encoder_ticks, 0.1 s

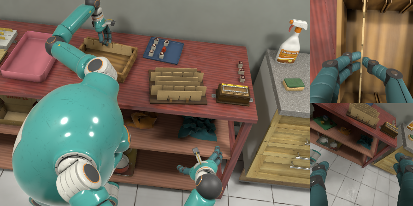R joints 68 53 -15 116 104 -80 36, 440 -54 1027, -2 80 -60, 86 32 40, 126, tips 0 -75 146, 12 74 147, -12 74 147. L joints -47 40 86 88 -88 100 -159, -35 707 916, 27 0 -96, -18 -98 -5, 0, tips 0 9 145, 12 -7 146, -12 -7 146. Torso joints 412. Base. Camera 282 -751 1998, -2 70 -72, 99 9 7
2820,2646,1881,3372,3227,1134,2462,126,0,-75,146,12,74,147,-12,74,147,1517,2499,3023,3049,1042,3182,242,0,0,9,145,12,-7,146,-12,-7,146,412,0,0,2048

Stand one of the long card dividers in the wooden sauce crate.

2817,2645,1880,3371,3226,1134,2459,126,0,-75,146,12,74,147,-12,74,147,1527,2496,3014,3067,1016,3180,253,0,0,-1,141,12,0,143,-12,1,143,413,0,0,2048
